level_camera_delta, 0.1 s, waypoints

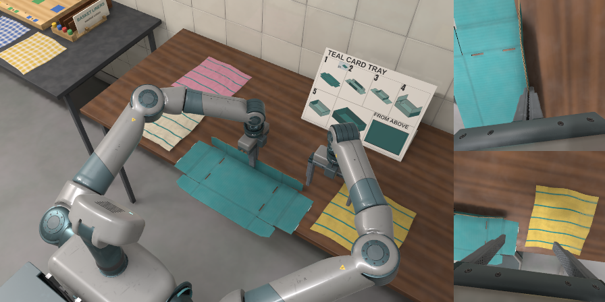R 282 1111 753, 0 100 0, 82 0 -58, 128. L 52 1219 962, 0 100 -1, 58 0 81, 2. Base. Camera 1257, -3 77 64, 100 4 0

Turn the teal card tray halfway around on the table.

R501500500500501500500 L502499502500501500540 B500500500
